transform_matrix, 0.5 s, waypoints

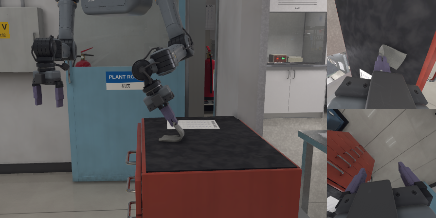R 463 -18 1039, 0 0 -100, 0 -100 0, 94. L 382 463 992, -16 49 -86, 26 -82 -52, 2. Camera 1430 903 1271, -89 -41 -20, -41 91 -1
right matrix: 1.000 0.000 0.000 0.463 0.000 -1.000 0.000 -0.018 0.000 0.000 -1.000 1.039; gripper: 0.094
left matrix: 0.952 0.260 -0.159 0.382 0.305 -0.815 0.493 0.463 -0.001 -0.518 -0.856 0.992; gripper: 0.002

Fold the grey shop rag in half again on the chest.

right matrix: 1.000 -0.002 0.000 0.463 -0.002 -1.000 0.000 -0.019 0.000 0.000 -1.000 1.038
left matrix: 0.952 0.254 -0.168 0.374 0.305 -0.802 0.513 0.468 -0.004 -0.540 -0.842 1.015; gripper: 0.000
